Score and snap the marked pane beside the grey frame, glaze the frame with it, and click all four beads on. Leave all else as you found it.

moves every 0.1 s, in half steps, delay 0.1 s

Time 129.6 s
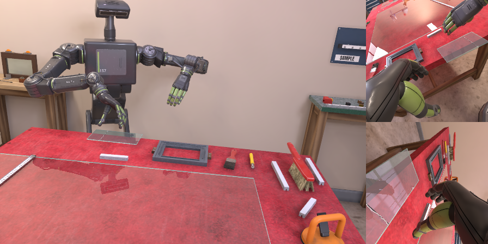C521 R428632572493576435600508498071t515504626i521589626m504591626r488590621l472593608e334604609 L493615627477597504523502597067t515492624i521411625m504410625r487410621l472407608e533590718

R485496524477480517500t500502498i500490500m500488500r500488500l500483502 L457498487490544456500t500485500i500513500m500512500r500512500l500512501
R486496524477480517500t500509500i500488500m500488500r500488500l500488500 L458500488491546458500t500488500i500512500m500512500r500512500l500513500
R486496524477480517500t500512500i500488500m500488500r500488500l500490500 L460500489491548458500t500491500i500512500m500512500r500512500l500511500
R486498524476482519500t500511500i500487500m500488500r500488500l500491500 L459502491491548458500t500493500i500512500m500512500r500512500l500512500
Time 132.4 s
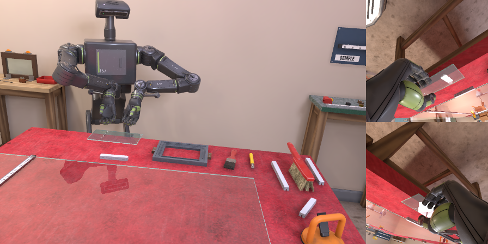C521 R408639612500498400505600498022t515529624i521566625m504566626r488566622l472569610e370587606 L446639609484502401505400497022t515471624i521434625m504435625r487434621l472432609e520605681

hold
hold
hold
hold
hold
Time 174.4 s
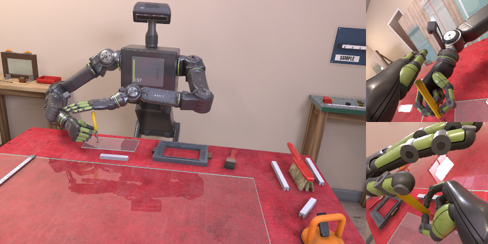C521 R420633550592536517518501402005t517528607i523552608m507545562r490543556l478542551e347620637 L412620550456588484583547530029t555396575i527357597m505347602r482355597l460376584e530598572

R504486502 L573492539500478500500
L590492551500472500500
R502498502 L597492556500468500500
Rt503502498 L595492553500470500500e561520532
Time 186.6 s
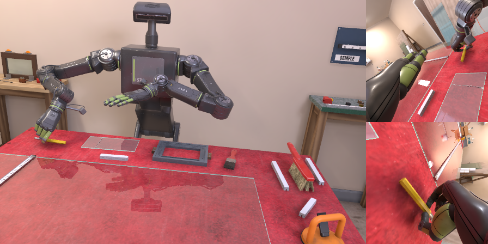C521 R362646554457590495511500401004t518531607i520554609m507545563r490542556l478541551e335597642 L444618567464588470567547557029t555396575i527357597m505347602r482355597l460376584e552607582

R547440515504502462500i500492495r499502499
R557460518504504454500
R561472518505504450500r500501500
R561478518503504448500
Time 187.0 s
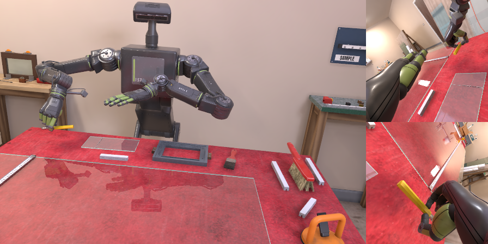C521 R373635557485599497508498400006t518528607i519553608m507545562r489543556l478542550e334593644 L444618567464588469567547557029t555396575i527357597m505347602r482355597l460376584e552607582

R561482518503504448500
R560484520505504448500
R560488520505504448500e494486520
R561492518503504448500t500503498i502492495
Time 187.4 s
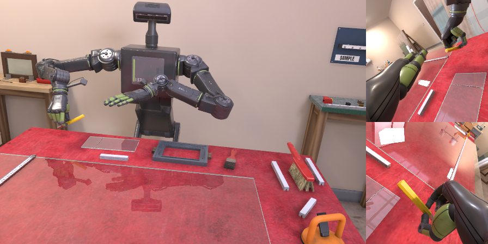C521 R386632560519598498505498400006t518528607i519553608m507545562r490543556l478542551e333592648 L444618567464588470567547557029t555396575i527357597m505347602r482355597l460376584e552607582

R561496518503502448500t500504498
R562500520503502450500t500505498i501491494
R562504520503504450500t500506497i499490493
R562508520503504448500t500502498i498493495
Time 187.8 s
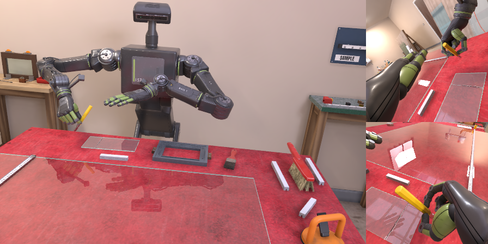C521 R401631563554584499502498400004t517529607i522552608m507545562r490543556l478542551e332591651 L444618567464588470567547557029t555396575i527357597m505347602r482355597l460376584e552608582

R564512520503504448500t500500499i501493496
R563514518503504452500i502492495
R553514515502502460500
R539514512503502470500t500501498
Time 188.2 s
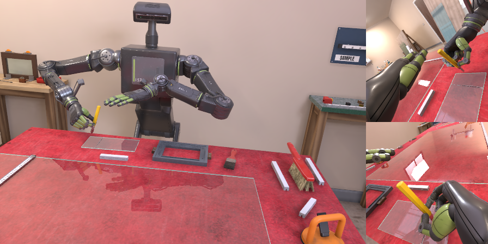C521 R415633566582558498498499400006t517528607i520553608m507545562r490543556l478542551e333596653 L444618567464588469567547557029t555396575i527357597m505347602r482355597l460376584e552607582

R522508506502502484500
hold
hold
R502498502500500500500
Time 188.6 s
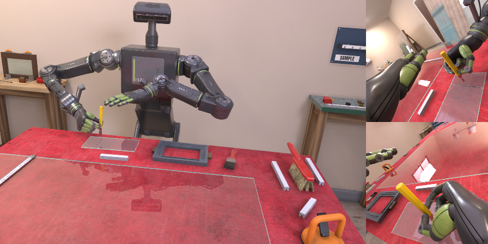C521 R421635568589545497497500400006t517528606i521552607m507545562r490543556l478542551e335601653 L444618567464588469567547557029t555396575i527357597m505347602r482355597l460376584e552607582

hold
hold
R501500494500492500500 L487500493500506500500
R501502486502484500500 L469502483500510500500
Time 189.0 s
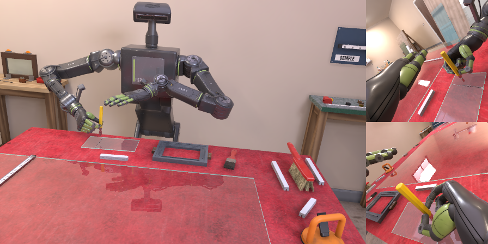C521 R421635568589545497497500400006t517528606i521552607m507545562r490543556l478542551e335601653 L444618567464588469567547557029t555396575i527357597m505347602r482355597l460376584e552608582

R502502478504474500500 L452504473500516500500
R501502472502468500500 L441506468500520500500
R503502470502466500500 L435506466500522502500
R505502470504466500500 L435504466500522502500
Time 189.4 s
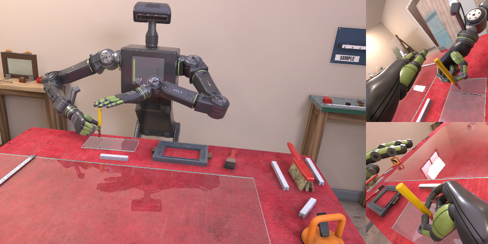C521 R420636563588544517518502402006t517528606i521552607m507545562r490543556l478542551e341613644 L432619561461589475575546548029t555396575i527357597m505347602r482355597l460376584e543606577

R505502470504466500500t501503499i500493496 L437504466500522502500e456474476
R505502472502466500500t501505498i500492495 L437506466500522502500
R505502472502466500500t501503499i501493496 L439508466500520502500
R505502472504466500500t500504498i500492494 L445510471498518502500
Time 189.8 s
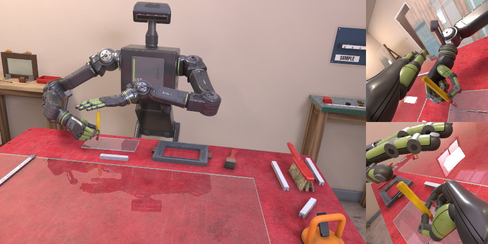C521 R420636558582543537539504408005t518528607i520552608m507545562r490543556l478542551e347617633 L419621555457588481581547536029t555396575i527357597m505347602r482355597l460376584e536601573

R505504472504466500500t500505497i498491493 L464518482498512500500
R504508476502470500500t501506497i497490493 L486524495500506500500
R505510488502480500500t503507496i497490493 L500520500
R504510498t502502497i499491494 L502516502
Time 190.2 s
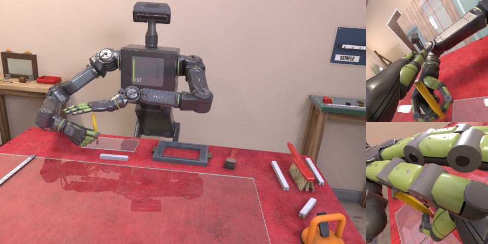C521 R420638552570541558562505422004t517530607i520554608m507545562r490543556l478542551e358618615 L410626550456589485584547528029t555396575i527357597m505347602r482355597l460376584e528599572

R502508502t501499498i501493495
R500502502t499499498
Ri500492495
L504498500
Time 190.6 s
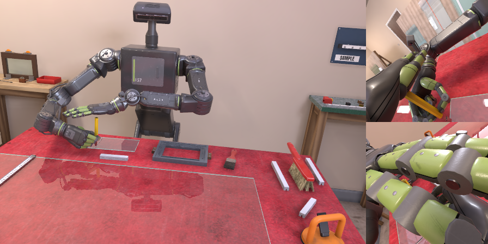C521 R420640552569541560563505423006t519528607i520553607m507545562r490543556l478542551e359619615 L410627550456588485584547528029t555396575i527357597m505347602r482355597l460376584e528600572

hold
hold
L506490503
R502496502 L510482503
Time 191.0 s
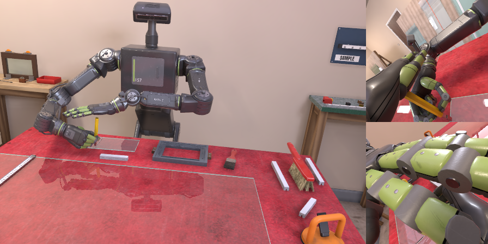C521 R420640552569541559563505423006t519528607i519552607m507545562r490543556l478542551e359619615 L411627550456588485584547528029t555396575i527357597m505347602r482355597l460376584e529600572

R502492502 L514474503
R502490502 L520472506500498500500
R502486502 L533478513500492500500
R502484500 L546484523500486500500
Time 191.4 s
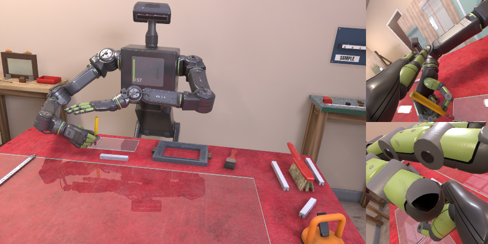C521 R420639552569541559563505423006t519528607i519552607m507545562r490543556l478542551e359619615 L413623551456588485584547529029t555396575i527357597m505347602r482355597l460376584e531598572

R502482500 L563484532500478500500
R502482502e494488497 L577480540500472500500
R502486502t498502499 L584480542500468500500
L582480542498470500500e552514525
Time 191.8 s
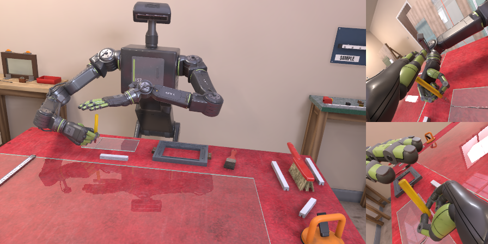C521 R420635552569541559563505423006t519528607i519552607m507545562r490543556l478542551e357616615 L429619557459588477577547544029t555396575i527357597m505347602r482355597l460376584e544605577

R502498502 L569484535500474500500e540506518
L552488527500480500500
L527494515
L510498505500498498500
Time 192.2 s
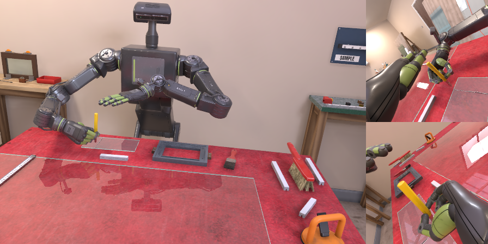C521 R420635552569541559563505423006t517528607i519553607m507545562r490543556l478542551e357617615 L442616563463588469567548556029t555396575i527357597m505347602r482355597l460376584e551606581

hold
hold
hold
hold
R488488503493502509500
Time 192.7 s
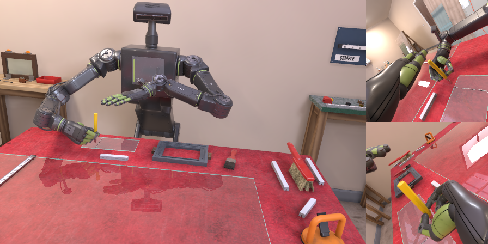C521 R420635552569541559563505423006t517528607i519553607m507545562r490543556l478542551e357617615 L443616563464588470568547556029t555396575i527357597m505347602r482355597l460376584e551606580

R470480503488506521500
R451474503483508532500
R443476507478510540500
R439480506476512544500
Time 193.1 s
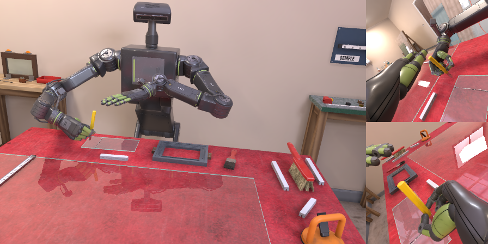C521 R414633552564555554559509420006t517528607i519553607m507545562r490543556l478542551e352612618 L442616563464588470568547556029t555396575i527357597m505347602r482355597l460376584e551606580

R441484506476512544500t499503498i502492495
R443490507478510542500t499504498i502491494 L502498502
R443496507478510542500t499505498i501490494
R443500507478510542500t500504498i501491494
